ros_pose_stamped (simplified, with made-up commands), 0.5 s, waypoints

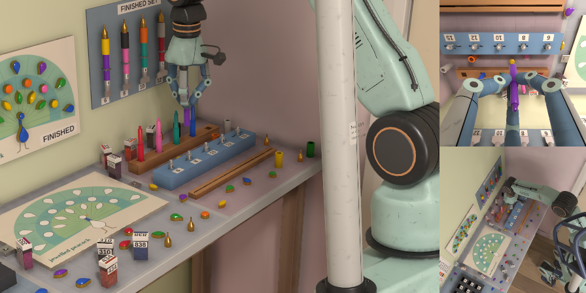R 530 75 158, 0 -1 -100, 23 97 -1, 8, tips 0 -11 145, 11 6 146, -11 6 146. Camera -739 886 733, 74 -53 -41, -57 -82 2
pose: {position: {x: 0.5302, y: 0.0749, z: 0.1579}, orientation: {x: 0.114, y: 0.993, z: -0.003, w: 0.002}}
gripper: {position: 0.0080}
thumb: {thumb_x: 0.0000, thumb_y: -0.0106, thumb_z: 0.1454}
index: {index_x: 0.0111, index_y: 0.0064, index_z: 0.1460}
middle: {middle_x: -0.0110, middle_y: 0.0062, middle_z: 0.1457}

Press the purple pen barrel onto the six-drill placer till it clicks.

pose: {position: {x: 0.4807, y: 0.1463, z: 0.1305}, orientation: {x: 0.114, y: 0.993, z: -0.002, w: -0.001}}
gripper: {position: 0.0000}
thumb: {thumb_x: 0.0000, thumb_y: 0.0022, thumb_z: 0.1380}
index: {index_x: -0.0065, index_y: -0.0044, index_z: 0.1344}
middle: {middle_x: 0.0065, middle_y: -0.0029, middle_z: 0.1351}
